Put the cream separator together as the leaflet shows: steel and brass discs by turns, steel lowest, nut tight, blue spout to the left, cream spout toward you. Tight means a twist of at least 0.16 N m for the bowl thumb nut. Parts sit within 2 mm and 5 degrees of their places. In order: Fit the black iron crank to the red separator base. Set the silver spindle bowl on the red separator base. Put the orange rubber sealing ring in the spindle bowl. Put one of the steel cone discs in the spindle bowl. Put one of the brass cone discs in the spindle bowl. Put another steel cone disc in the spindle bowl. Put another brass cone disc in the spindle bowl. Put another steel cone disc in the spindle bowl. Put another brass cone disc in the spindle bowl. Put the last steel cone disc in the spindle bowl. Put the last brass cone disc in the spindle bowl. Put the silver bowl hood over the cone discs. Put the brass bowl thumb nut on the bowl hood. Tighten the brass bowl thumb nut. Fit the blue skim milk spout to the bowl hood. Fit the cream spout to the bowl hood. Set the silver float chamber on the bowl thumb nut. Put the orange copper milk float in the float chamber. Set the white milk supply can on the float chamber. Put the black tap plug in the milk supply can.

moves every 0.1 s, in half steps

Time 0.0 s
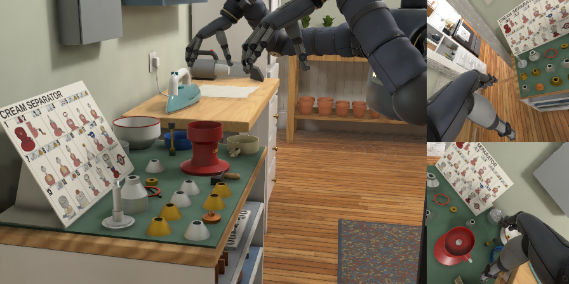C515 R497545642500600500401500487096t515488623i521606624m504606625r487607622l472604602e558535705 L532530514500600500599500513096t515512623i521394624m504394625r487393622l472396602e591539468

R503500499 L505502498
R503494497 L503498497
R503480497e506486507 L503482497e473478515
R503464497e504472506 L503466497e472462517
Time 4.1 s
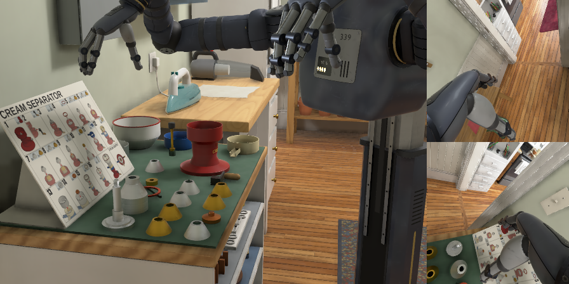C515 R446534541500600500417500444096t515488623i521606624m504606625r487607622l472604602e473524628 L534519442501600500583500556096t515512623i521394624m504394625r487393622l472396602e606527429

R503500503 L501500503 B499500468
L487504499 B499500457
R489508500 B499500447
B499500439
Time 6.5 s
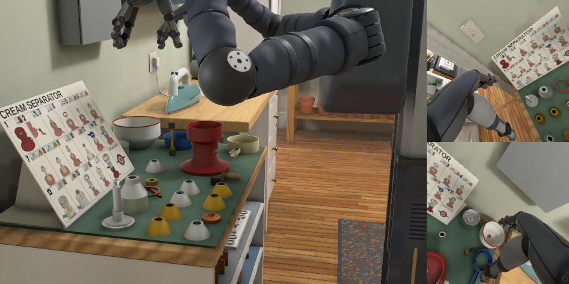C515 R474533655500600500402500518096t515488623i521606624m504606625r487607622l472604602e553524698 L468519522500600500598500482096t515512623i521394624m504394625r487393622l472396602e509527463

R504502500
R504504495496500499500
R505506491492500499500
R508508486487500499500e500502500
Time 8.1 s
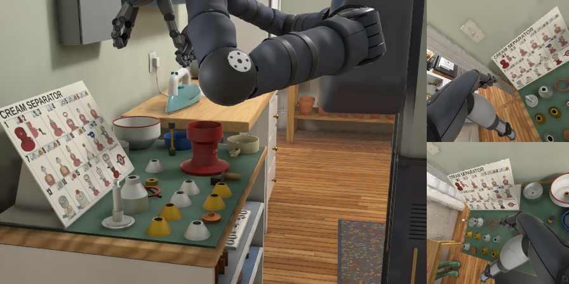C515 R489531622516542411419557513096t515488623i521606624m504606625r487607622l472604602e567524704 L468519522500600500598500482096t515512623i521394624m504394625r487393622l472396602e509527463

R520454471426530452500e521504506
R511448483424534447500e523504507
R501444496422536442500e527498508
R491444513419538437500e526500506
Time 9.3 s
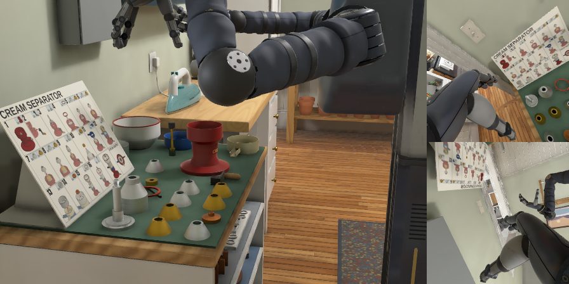C515 R470513654407465491497531405096t515488623i521606624m504606625r487607622l472604602e592521708 L468519522500600499598500482096t515512623i521394624m504394625r487393622l472396602e508527463

R492574598412542423500
R505590592413542426500
R518596582416544429500
R530600574418544434500
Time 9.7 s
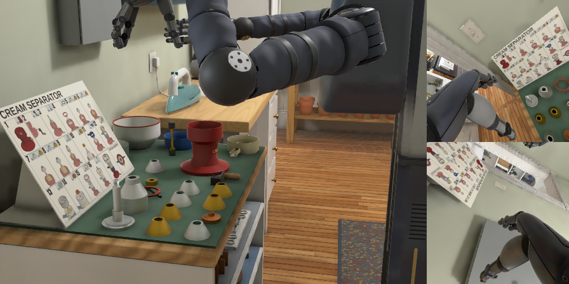C515 R471534674407526526467477408096t515488623i521606624m504606625r487607622l472604602e600518708 L468519522500600500598500482096t515512623i521394624m504394625r487393622l472396602e509527463

R541594565425546439500
R551586558436546443500
R555572551447544448500
R558558544457542451500
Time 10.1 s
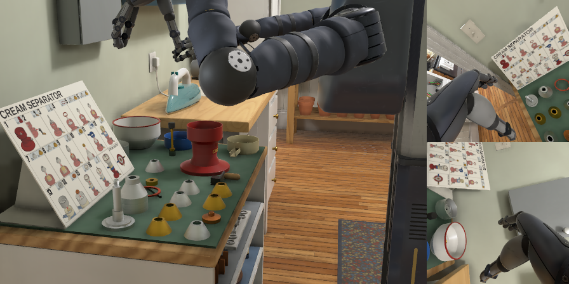C515 R483552687438573530428463441096t515488623i521606624m504606625r487607622l472604602e607515707 L468519522500600500598500482096t515512623i521394624m504394625r487393622l472396602e509527463

R562550534462538453500
R566544523465532457500
R566538513468528460500
R562532505471524463500
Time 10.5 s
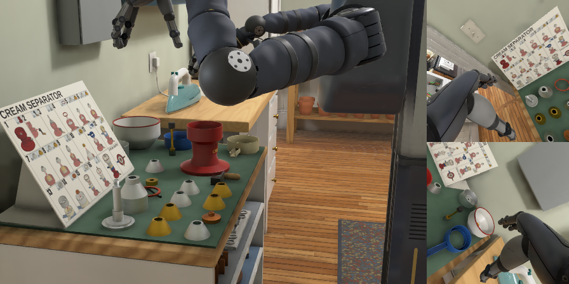C515 R495561691467592521409475466096t515488623i521606624m504606625r487607622l472604602e613512706 L468519522500600499598500482096t515512623i521394624m504394625r487393622l472396602e509527463

R558526499474520467500
R553520495477516470500
R548514493481514476500e495510502
R539510494484510479500
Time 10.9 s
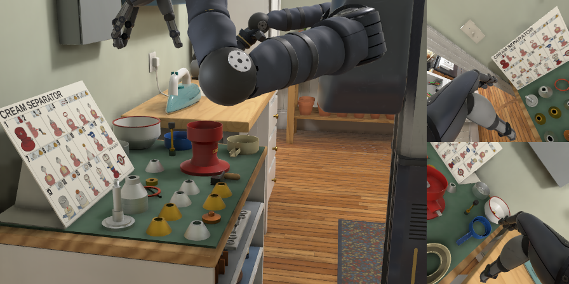C515 R509566689492600506402493483096t515488623i521606624m504606625r487607622l472604602e616511705 L468519522500600500598500482096t515512623i521394624m504394625r487393622l472396602e509527463

R532508495487508484500
R523508496492506488500
R514504497496504494500
hold
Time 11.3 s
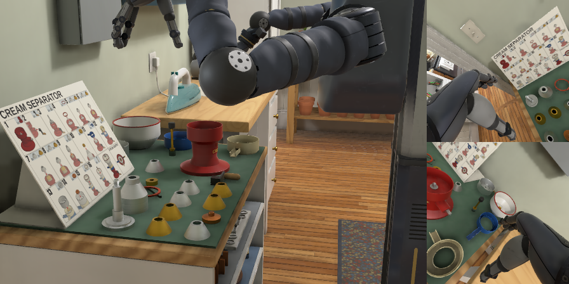C515 R513567688500600500401500487096t515488623i521606624m504606625r487607622l472604602e618511704 L468519522500600499598500482096t515512623i521394624m504394625r487393622l472396602e509527463

R504500501498500499500
hold
hold
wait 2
R504502500
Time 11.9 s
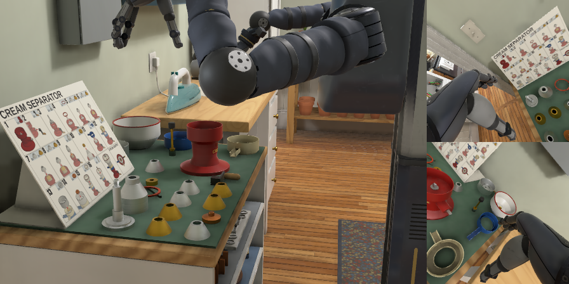C515 R513567688500600500401500487096t515488623i521606624m504606625r487607622l472604602e618511704 L468519522500600499598500482096t515512623i521394624m504394625r487393622l472396602e509527463

R506504500
hold
R504502501
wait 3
Ri499500500m500487500r500495501
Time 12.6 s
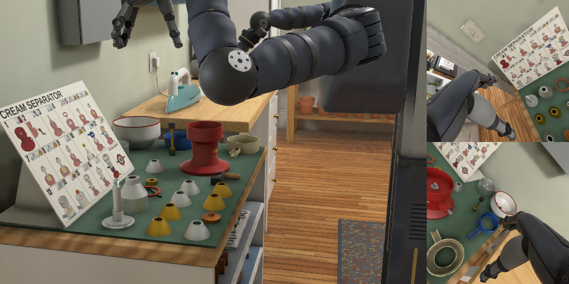C515 R513567688500600500401500487096t515488623i521606624m504606625r487607622l472604602e618511704 L468519522500600499598500482096t515512623i521394624m504394625r487393622l472396602e509527463

Ri496500500m500461491r500472499l501485506
Ri495500500m501443468r501440477l505454502
Ri495500500m502452453r502441452l507436478
Rm502476459r504464447l506451454
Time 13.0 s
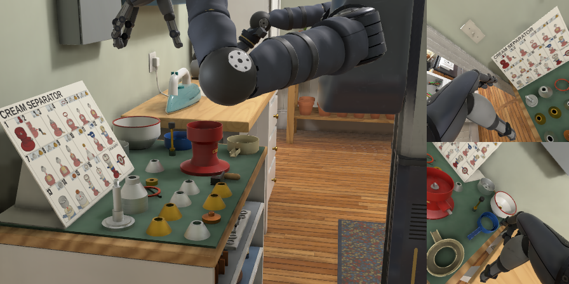C515 R513567688500600500401500487072t515488623i516605624m505546588r490543589l477547595e618511704 L468519522500600499598500482096t515512623i521394624m504394625r487393622l472396602e509527463

Rm501494478r503491466l504479458
Rr500500487l501499479
Rl500501493
Rl500501497
Rl500501497
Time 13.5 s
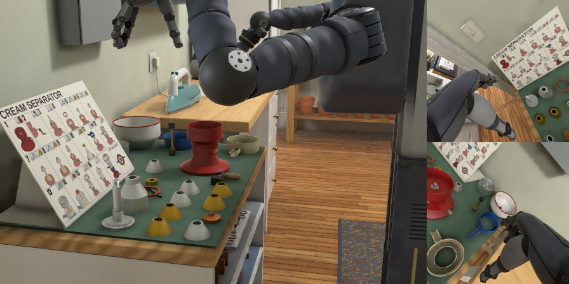C515 R513567688500600500401500487072t515488623i515605624m506544575r490540566l478538561e618511704 L468519522500600499598500482096t515512623i521394624m504394625r487393622l472396602e509527463

R501502498502500501500t500506502i500488502
R494506487504500500500t500512502i500483502
R483510472509502499500t500511501
R468516449515506501500t500511500i500496500
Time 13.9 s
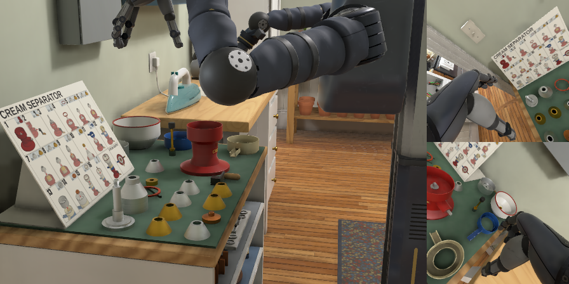C515 R511568685500600503401501487054t515498625i515590626m506544575r490540566l478539560e615512705 L468519522500600499598500482096t515512623i521394624m504394625r487393622l472396602e509527463

R456520431519508501500t499500500i500499500
R447524420523510502500t500512501i501485500m500500498r500500498l501500498
R443524414525510503500t500504500i500499500m500500499r500500499l501500500
R442524411526510504500t501514500i501490500m500500498r500500499l501500499
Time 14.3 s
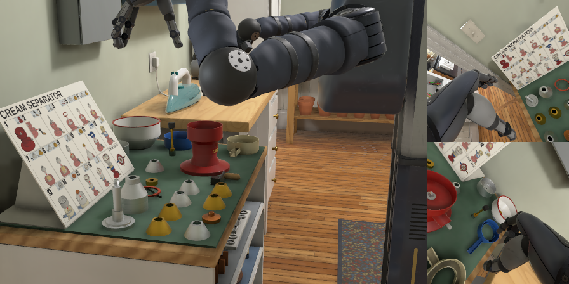C515 R500573670500598519400501494040t515507626i516581626m506544573r490540565l479539559e593521708 L468519522500600499598500482096t515512623i521394624m504394625r487393622l472396602e509527463

R445526408527510502500t500498499i500508500m500500501r500500501l500500501
R454526403527512502500i500505499
R469524396530512501500e334558430
R490520393532512501500
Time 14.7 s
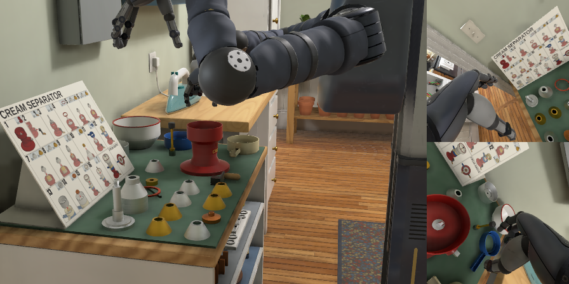C515 R490577653501594535400500502044t515507625i515587626m506544574r490540566l479539560e560535699 L468519522500600499598500482096t515512623i521394624m504394625r487393622l472396602e509527463

R507514398530512501500
R522510414524510499500
R529508430520506499500e410476427
R531508435518506498500e400398427
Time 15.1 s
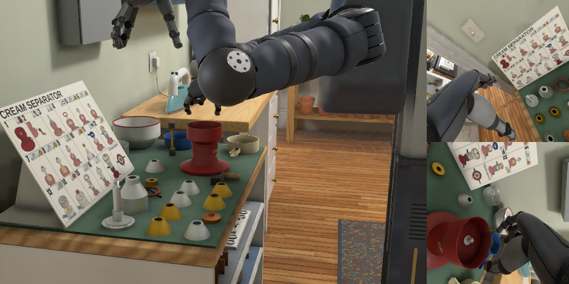C515 R493580631504584554400499510046t515505625i515589625m506544574r490540566l479539560e536539681 L468519522500600499598500482096t515512623i521394624m504394625r487393622l472396602e509527463

R540506430519508496500e388346395
R550506425523510496500e399354356 Le495502507
R556516421525512497500e421398332
R557532419523512496500e446446323
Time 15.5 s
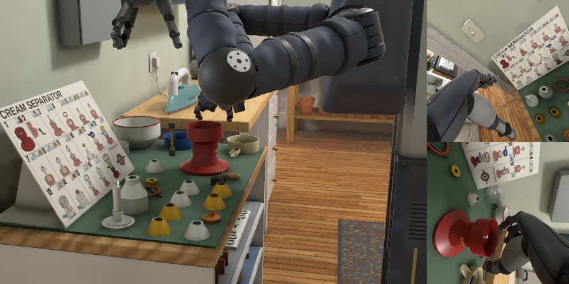C515 R502581616509574567401498515046t515505625i515589625m506544574r490540566l479539560e515512653 L468519522500600499598500482096t515512623i521394624m504394625r487393622l472396602e509527463

R549558433519510496500e468496350
R538582450512508496500e485548394 Le495504507
R526592467508506497500
R519588479505504498500
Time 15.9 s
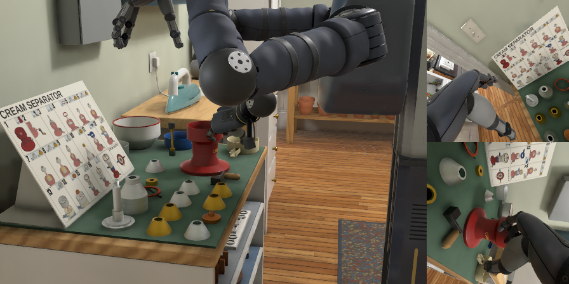C515 R510596604514566574402497521046t515505625i515589625m506544574r490540566l479539560e510519627 L468519522500600500598500482096t515512623i521394624m504394625r487393622l472396602e508527464

R513568488503502499500
R509544493501500498500
R505522498
R504508500500500500500
